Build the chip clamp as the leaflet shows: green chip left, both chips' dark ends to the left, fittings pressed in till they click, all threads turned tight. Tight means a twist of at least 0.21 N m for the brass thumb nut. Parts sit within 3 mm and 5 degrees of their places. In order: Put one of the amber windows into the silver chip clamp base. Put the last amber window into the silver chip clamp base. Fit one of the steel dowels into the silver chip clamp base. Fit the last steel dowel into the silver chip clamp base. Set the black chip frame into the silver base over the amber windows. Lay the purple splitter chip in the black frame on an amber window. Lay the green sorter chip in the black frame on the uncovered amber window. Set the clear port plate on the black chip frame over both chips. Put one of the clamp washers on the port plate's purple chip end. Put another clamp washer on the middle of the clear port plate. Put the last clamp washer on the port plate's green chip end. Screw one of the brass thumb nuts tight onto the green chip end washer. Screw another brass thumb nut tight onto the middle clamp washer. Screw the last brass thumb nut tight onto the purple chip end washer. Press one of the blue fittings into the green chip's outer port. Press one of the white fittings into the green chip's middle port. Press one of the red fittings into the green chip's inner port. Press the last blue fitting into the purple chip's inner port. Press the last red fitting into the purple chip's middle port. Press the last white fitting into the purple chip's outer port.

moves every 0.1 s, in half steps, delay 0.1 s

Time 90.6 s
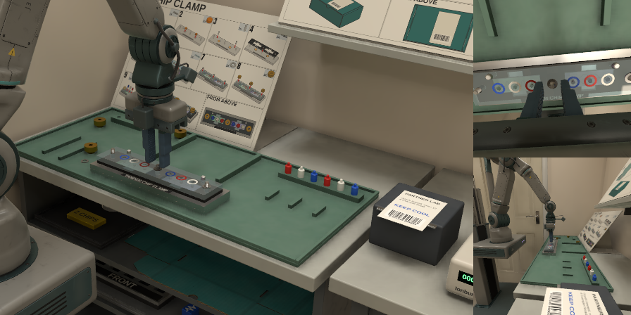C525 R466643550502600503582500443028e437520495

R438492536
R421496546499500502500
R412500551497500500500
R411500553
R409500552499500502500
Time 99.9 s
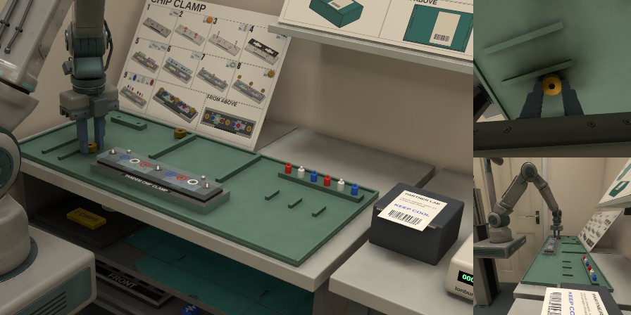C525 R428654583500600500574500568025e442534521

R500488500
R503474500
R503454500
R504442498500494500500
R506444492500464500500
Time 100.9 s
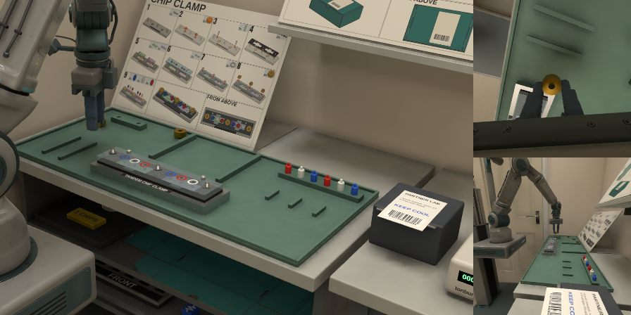C525 R432639578500600500509500600025e446529508

R518500476498390499500
R518500476500390500500
R518500476500388500500
R520500477500388500500
R520502477500390500500
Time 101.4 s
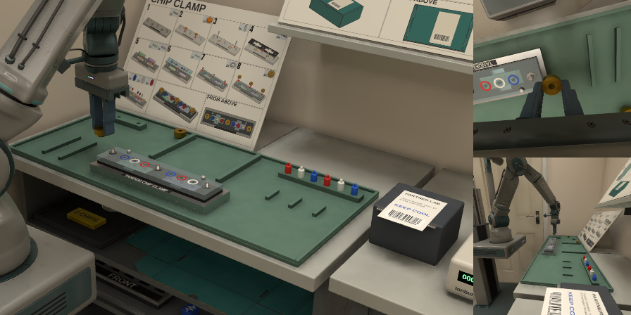C525 R438639572500600500420500560025e459533501

R518504476500394500500
R516510479500408500500
R512516484500428500500
R506514492500458500500e531526496
R501508498500484500500e517514500
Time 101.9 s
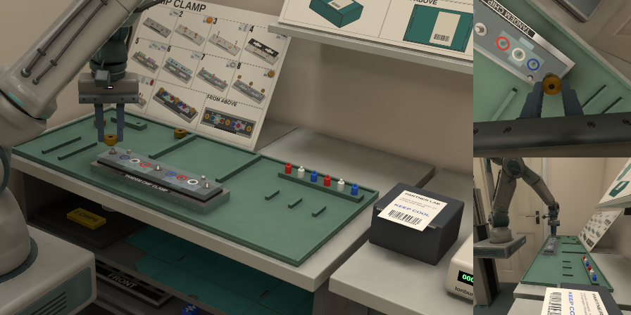C525 R442641567500600500401500487025e471540495

Re503504502
hold
hold
hold
R503502500
R504506501
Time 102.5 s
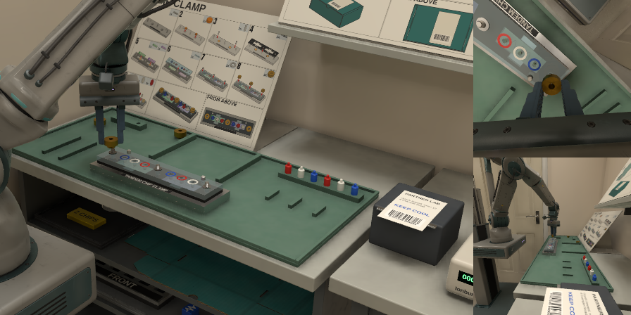C525 R442642567500600500402500480025e473542495

R503508502
R502508501
R500506500
hold
hold
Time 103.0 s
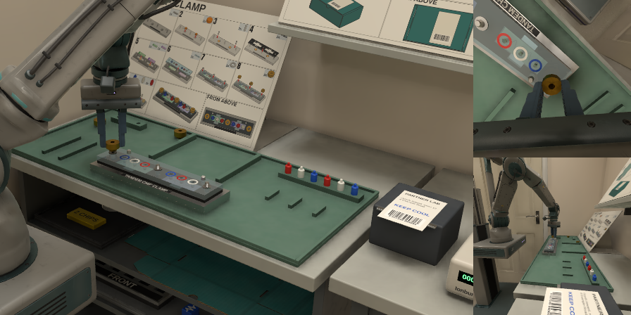C525 R443644567500600500402500480025e474543496

R503500500500550500500
R506500499500600500500
R507500498500620500500
R508500496500622500500
R506500495500624500500
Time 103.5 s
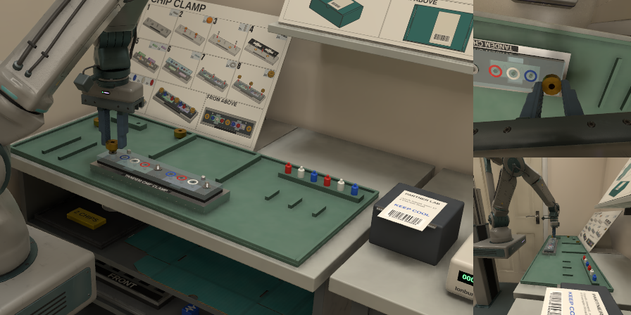C525 R443644567500600500407500536025e467537497

R506498495500622500500
R505498494499622502500
R505498494498622499500
R503498492498622499500
R503498492498622499500
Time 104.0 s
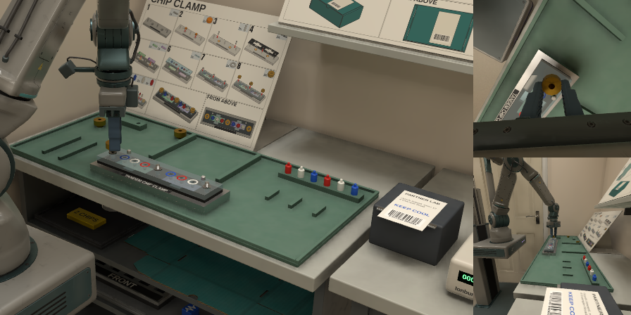C525 R444644566500600500503500600025e453528499

R502496491500624500500e459482505
R500496493500624500500
R499496494499622502500
R499496494499614502500
R501496496498572499500
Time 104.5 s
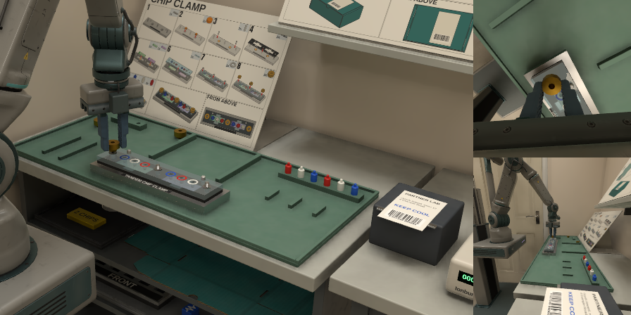C525 R443644565499600501591500541025e441524501

R504496498498528499500
R504496498
hold
R504496498500508500500
R501496498500548500500
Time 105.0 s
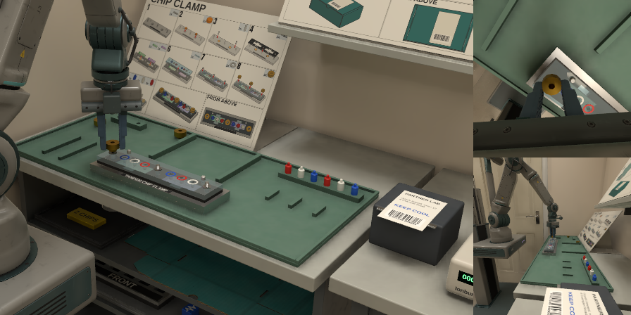C525 R443644564500600500598500519025e438523502

R500496497500594500500
R498496499500616500500
R497498500500622500500
R499498502500622500500
R498498503500622500500
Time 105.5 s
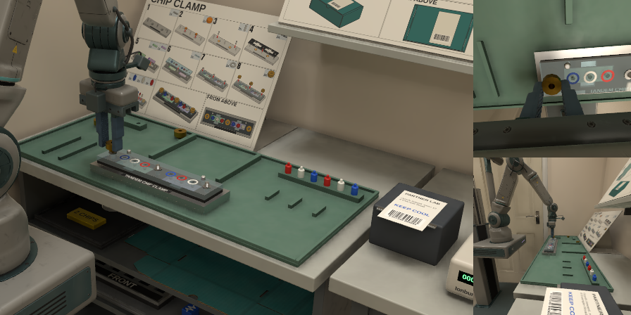C525 R441644565500600500576500435025e432522504

R499498504500622500500
R499498504500622500500e481500508
R501498506500622500500
R502498504502622501500
R504500505502622501500
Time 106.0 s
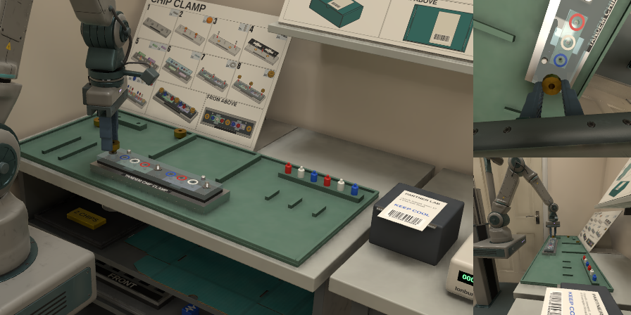C525 R441644566500600500486500401025e426522507

R505500504500622500500
R505500504500622500500
R506500502500622500500
R504500501500622500500
R504500501500614500500
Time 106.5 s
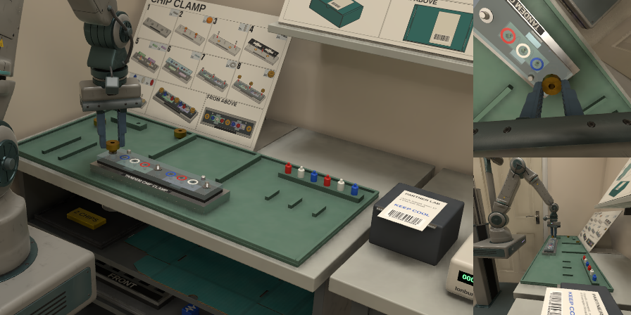C525 R442644567500600500402500480025e420522510

R503500500500572500500
hold
R500500500500504500500
hold
hold
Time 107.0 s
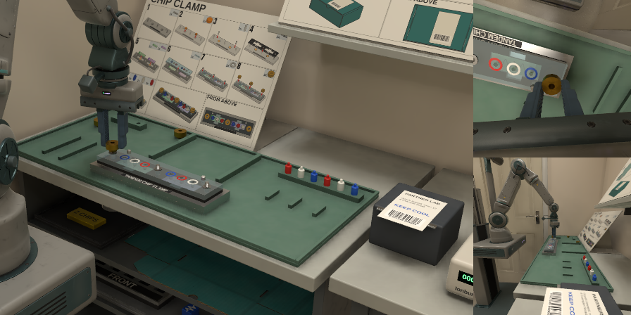C525 R442644567500600500403500523025e417522511

R498500499500500500512
hold
hold
hold
R500500500500492500500
R500500500500452500500
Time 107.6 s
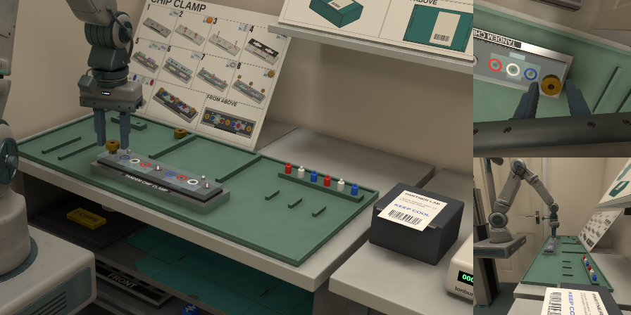C525 R442644567500600500403500523037e416522511

R500500500500408500500
R503500500500388500500
R501500498500384500500
R501500498500384500500
R501498498500382500500
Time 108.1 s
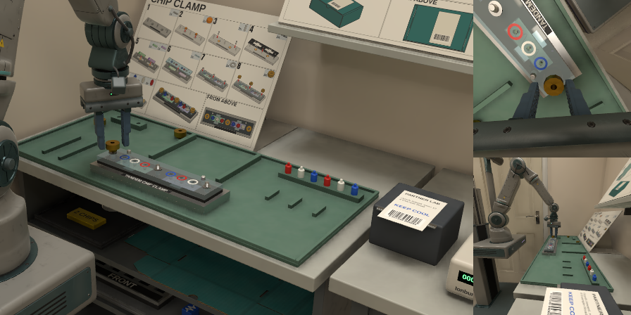C525 R442644567500600500414500449037e421522510

R501498498500382500500
R500500500500384500500
R500500500498384499500
R500500500498382499500
R500498497500382500500
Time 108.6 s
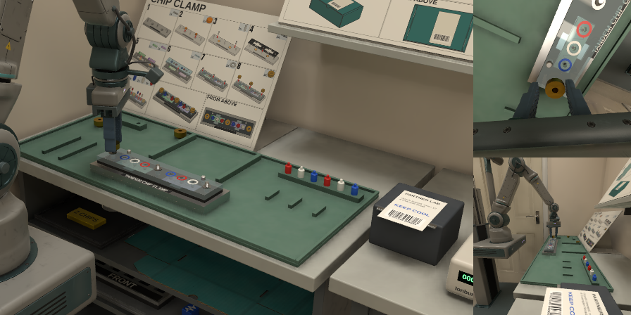C525 R442644567500600500503500400037e426522508

R500500497500384500500e531502488
R501500498500384500500
R501500498500384500500
R500498500500384500500
R498498499498382499500
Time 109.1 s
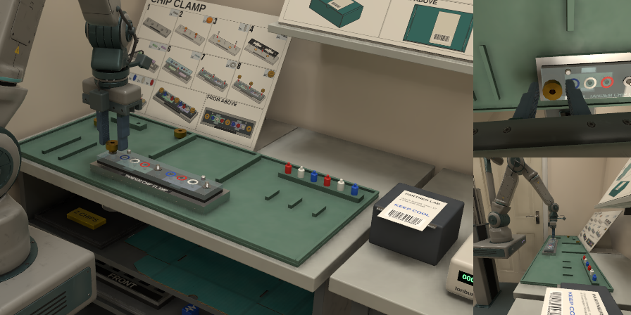C525 R443644566500600501589500455037e434523505

R500500500498382499500
R501500498500384500500
R501500498500384500500
R500500497500384500500
R498500499500382500500e541514488
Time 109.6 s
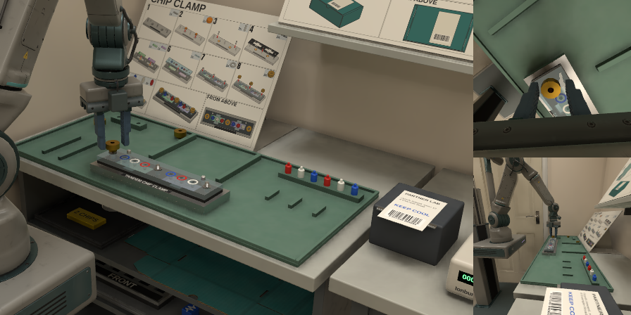C525 R443644566500600500582500557037e441524502

R500500500500382500500
R501500498500384500500
R500500500500384500500
R500500497500384500500
R500500500500384500500
